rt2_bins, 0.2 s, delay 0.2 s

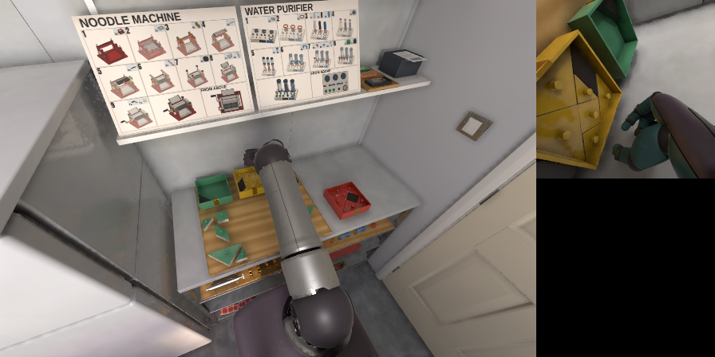R 798 -71 937, 54 -19 -82, 25 97 -5, 12, tips 15 28 124, 15 66 126, 6 44 74, -10 40 66, -22 39 59. Base. Camera 19 126 1698, 63 -23 -74, -34 -94 0

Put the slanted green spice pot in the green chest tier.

0 94 157 125 137 144 104 222 128 128 128 128 128 128 128 128 128 128 128 128 128 128 128 128 128 128
